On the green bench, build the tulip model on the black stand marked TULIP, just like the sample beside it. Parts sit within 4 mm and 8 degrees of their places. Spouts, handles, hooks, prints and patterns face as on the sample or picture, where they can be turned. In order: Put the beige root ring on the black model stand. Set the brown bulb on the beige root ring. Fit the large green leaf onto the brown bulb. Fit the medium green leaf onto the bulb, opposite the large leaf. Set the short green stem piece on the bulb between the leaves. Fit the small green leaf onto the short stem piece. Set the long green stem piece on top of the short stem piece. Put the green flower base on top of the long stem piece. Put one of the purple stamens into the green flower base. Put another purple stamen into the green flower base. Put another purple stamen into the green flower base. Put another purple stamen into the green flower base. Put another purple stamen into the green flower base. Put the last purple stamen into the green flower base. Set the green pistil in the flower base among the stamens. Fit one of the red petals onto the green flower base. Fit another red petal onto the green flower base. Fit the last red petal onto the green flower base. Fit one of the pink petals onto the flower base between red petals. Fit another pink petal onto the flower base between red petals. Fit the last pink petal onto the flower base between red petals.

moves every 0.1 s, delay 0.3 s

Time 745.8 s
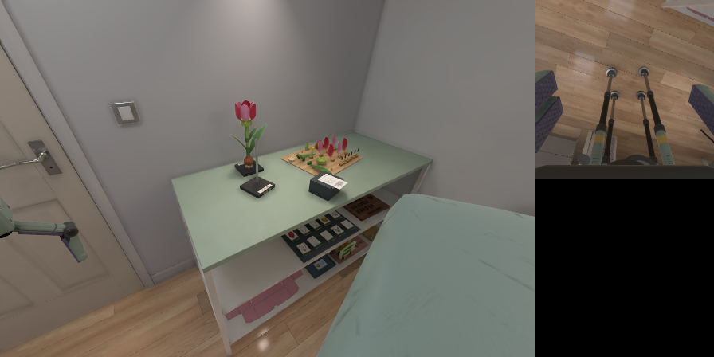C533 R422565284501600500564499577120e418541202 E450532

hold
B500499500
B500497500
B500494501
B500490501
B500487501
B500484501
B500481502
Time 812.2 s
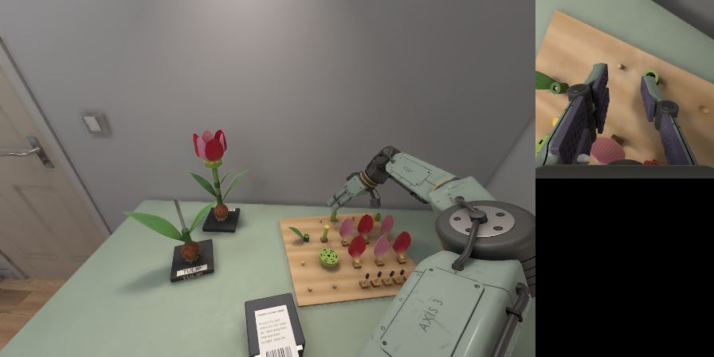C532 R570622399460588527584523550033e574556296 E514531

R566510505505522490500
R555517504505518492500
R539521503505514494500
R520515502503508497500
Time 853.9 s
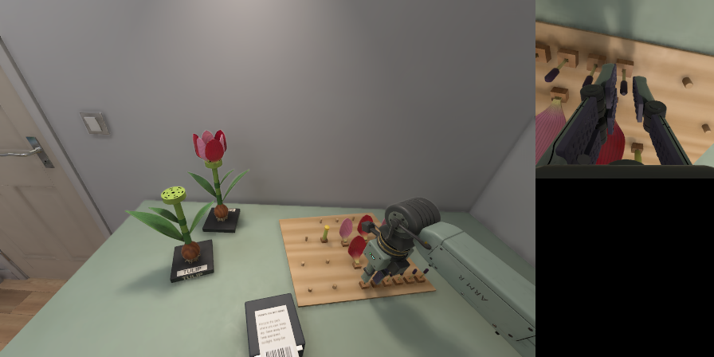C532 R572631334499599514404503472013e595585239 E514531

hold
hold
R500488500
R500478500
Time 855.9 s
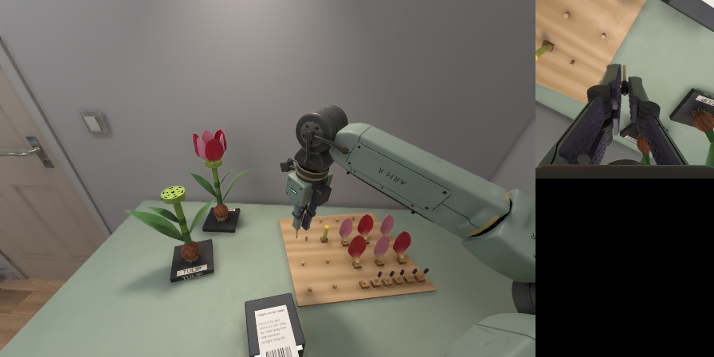C532 R517588344493599512420502440007e585557275 E514531

R444469510501489502500
R444469509502490502500
R443468509501489501500e456483532
R443469510501489501500e452494538
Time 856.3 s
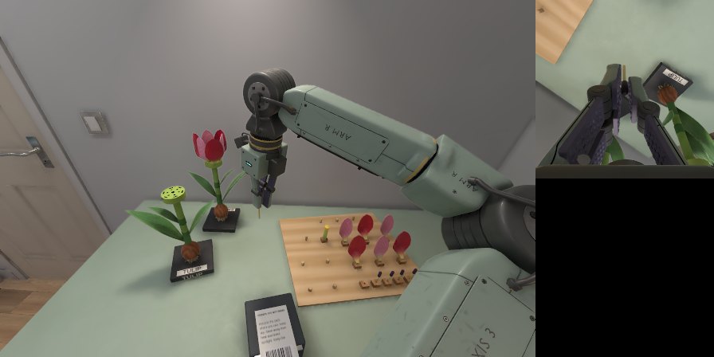C532 R493574348490599510431501427007e571546292 E514531

R442472511501489501500e448496536
R440476511501489501500e445492528
R439486510501490500500
R439496510500491499500
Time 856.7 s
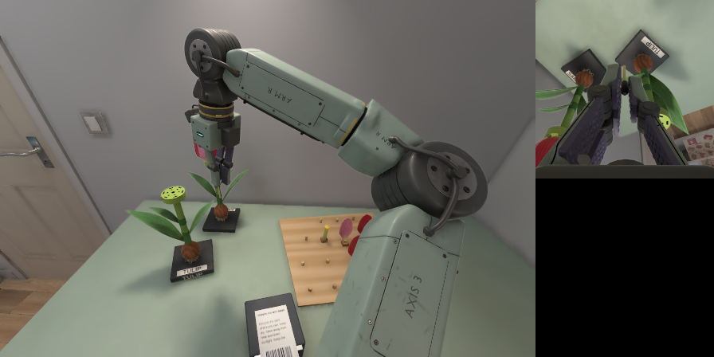C532 R469561352487599510444501417007e552539307 E514531

R450509509499493498500
R463517507499495498500
R481514505
hold
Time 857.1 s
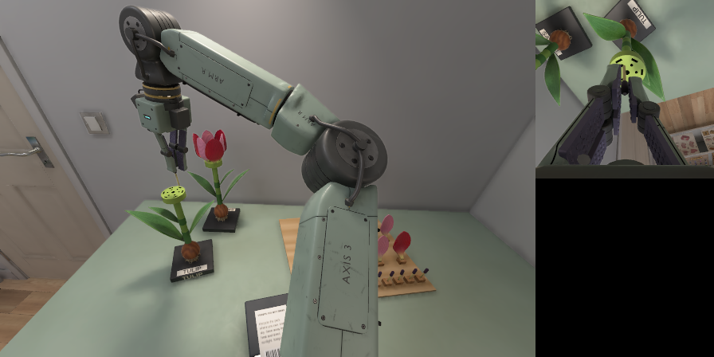C532 R441557356488599506457500410007e522536319 E514531

hold
hold
hold
hold
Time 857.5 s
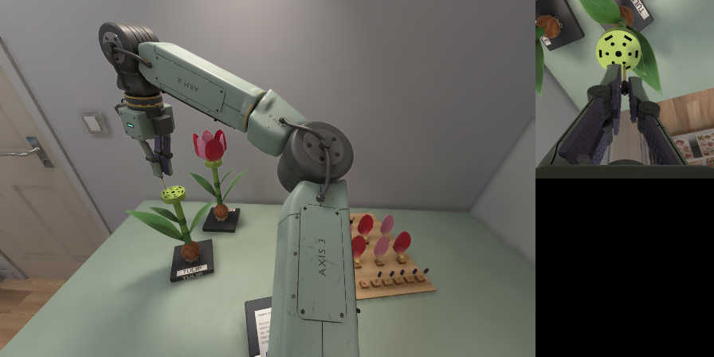C532 R436560357488599506459501409007e518537320 E514531

R500502500
R500504500
R500505500
R500504500
R500503500
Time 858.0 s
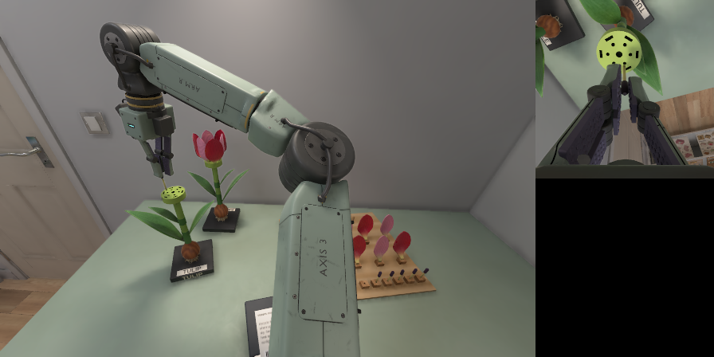C532 R436560357488599506459501409007e518537320 E514531

R501503500
hold
hold
hold
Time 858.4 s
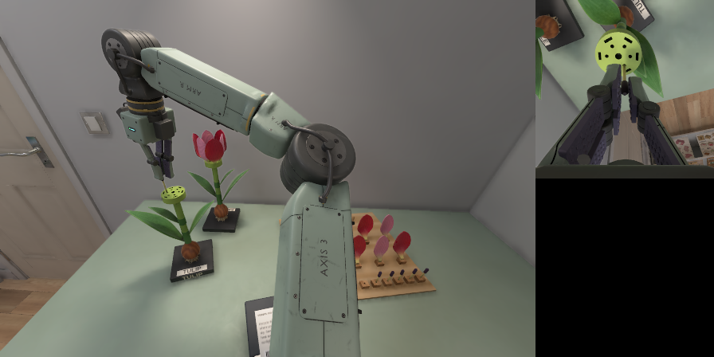C532 R436562357488599506459501409007e519538321 E514531

R500503500
R500506500
R500507500
R500506500
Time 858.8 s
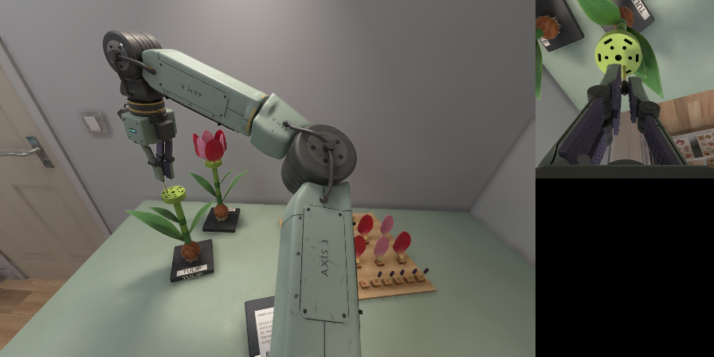C532 R436563357488599506459501409007e520538321 E514531

R501505501
R501504501
hold
hold
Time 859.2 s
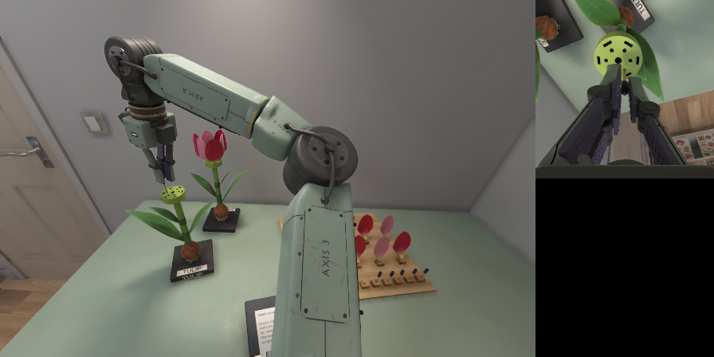C532 R436565357488599506459501409007e520539321 E514531

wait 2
R500501500500500499507
hold
R500501500500500500500
hold
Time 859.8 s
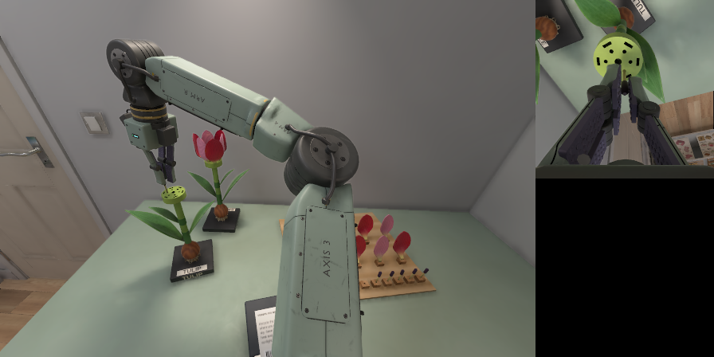C532 R436565357488599506459501409007e521539321 E514531

hold
hold
R502483499
R507470498500501500500
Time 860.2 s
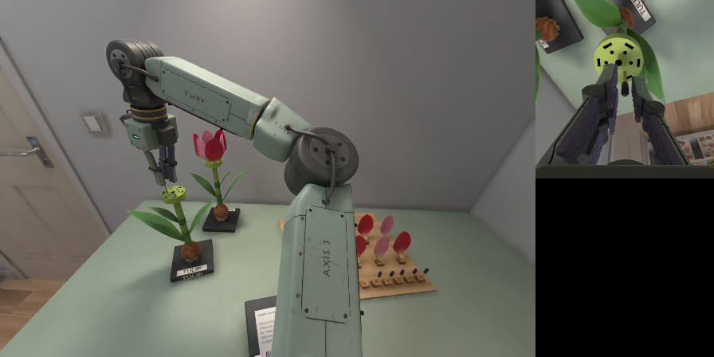C532 R436566357488599506459501409014e521539321 E514531

R522478495500503500500
R538498493500506500505
R552515493500509500500
R557524491500510500500
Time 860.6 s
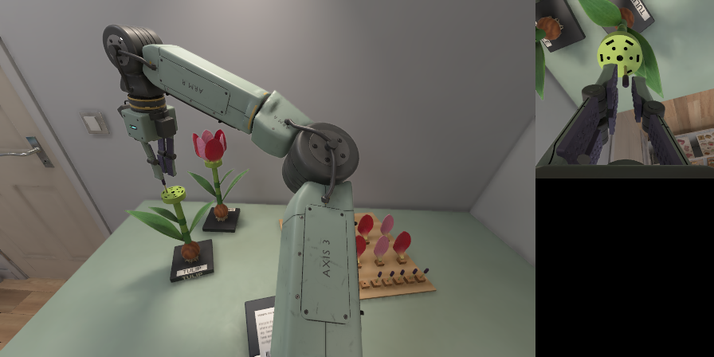C532 R438559357488599506459501409014e520537320 E514531

R560528490500510500500
R559528490500510500500e556520479
R560529490499511499500
R559529491499510499500
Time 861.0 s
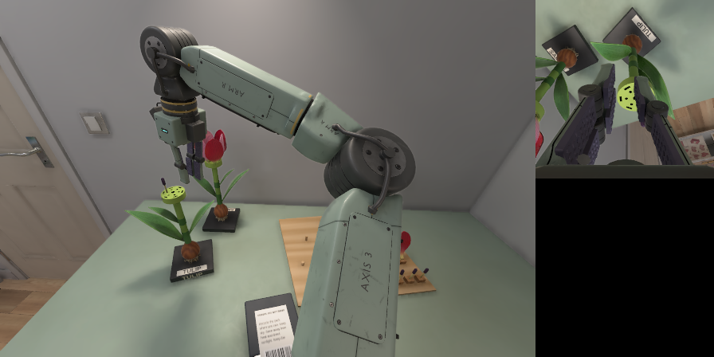C532 R457563354489599508448501414019e540539314 E514531

R560529491500510500500
R560528490500511500500
R560528490500511500500
R558527491500510500500
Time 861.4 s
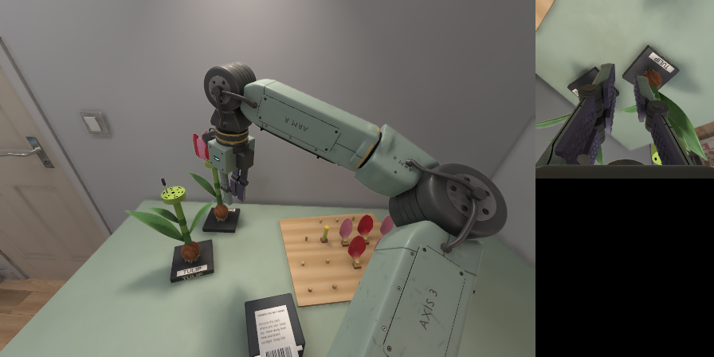C532 R483575349490599510436502423019e563548303 E514531

R560528490500510500500e532516449
R559527490500510500500e526511447
R559528490500510500500e522517450
R559528491500510500500
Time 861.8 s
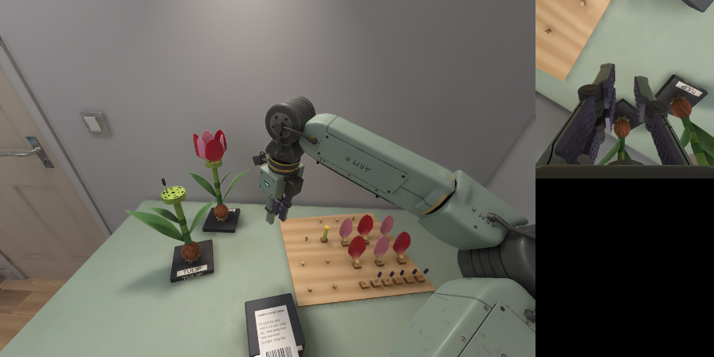C532 R508587345491599513425502434019e581559286 E514531

R559528491500510500500
R560528490501511500500
R559528490501511500500
R558527491501510500500
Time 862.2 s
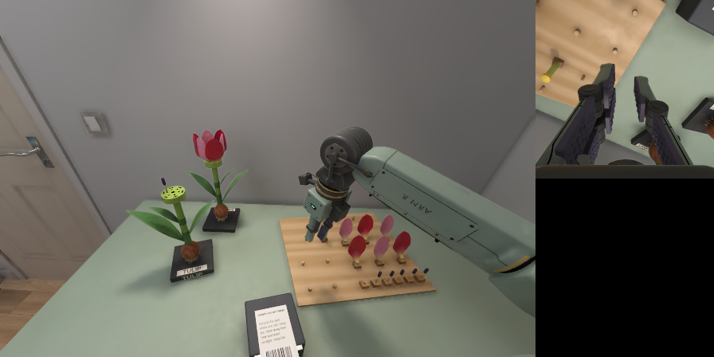C532 R533599341492599515416501446019e591566264 E514531

R558527491501510500500
R557526491500510501500
R549523492500509501500
R539519494501507500500
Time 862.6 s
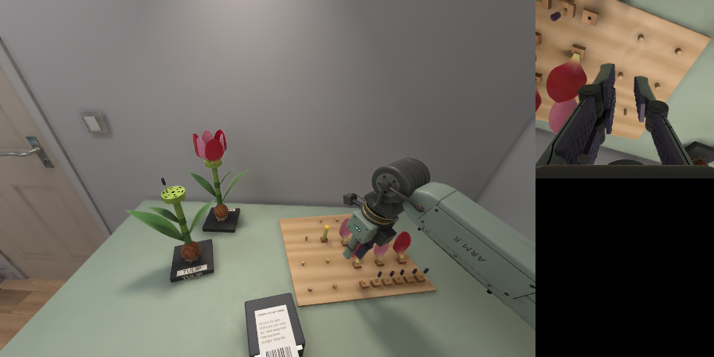C532 R559611337493598517408501460019e595577246 E514531

R521510497
R508503499500501499500
hold
R499499500
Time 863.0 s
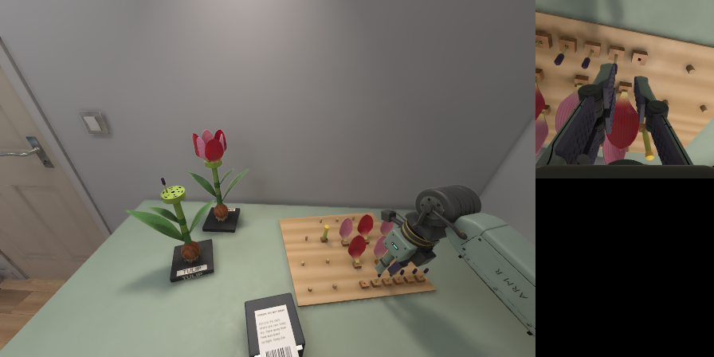C532 R580621334494598519404499472019e595584235 E514531

R499501500
R498511503
R497520506
R497521506
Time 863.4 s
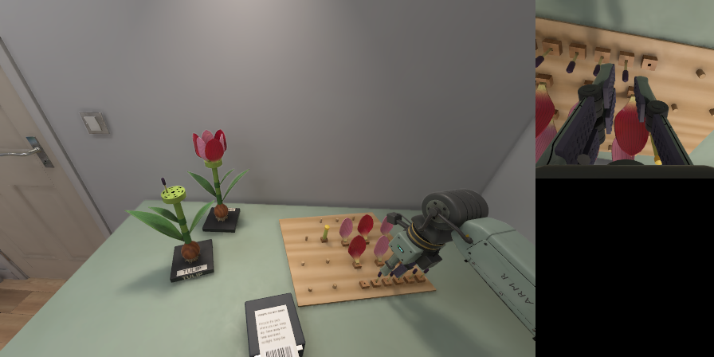C532 R582622333495598519404500473019e595584235 E514531

R499516504501500500500
R499508501
R500502500
hold
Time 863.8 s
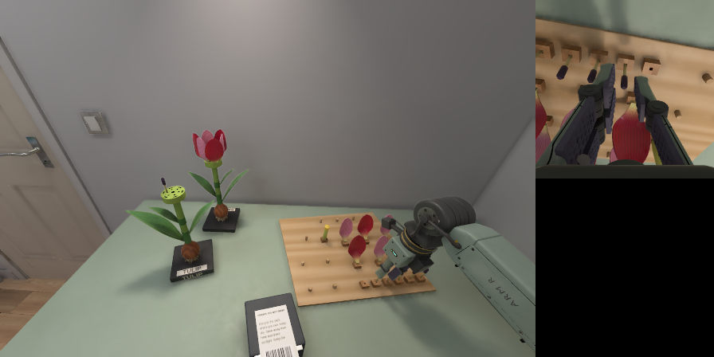C532 R581628335495598519404500473019e595587236 E514531

R500500500500500500488
hold
hold
hold
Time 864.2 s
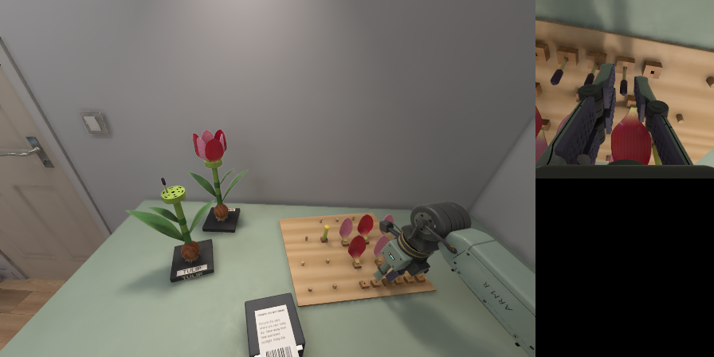C532 R581631335495598519404500473019e595589235 E514531

hold
hold
R500500500500500500497
hold
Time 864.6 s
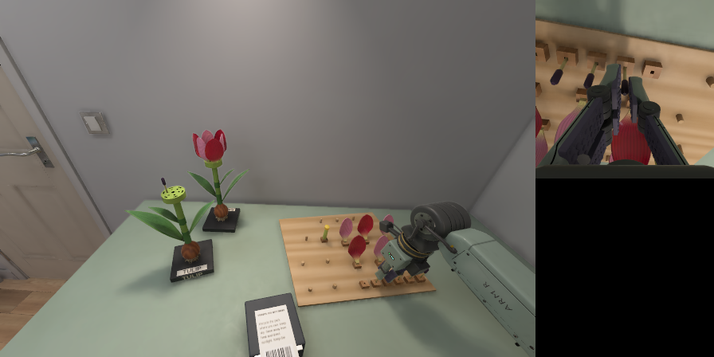C532 R581631335495598519404500473007e595589235 E514531

hold
hold
hold
R500488501
R500478501
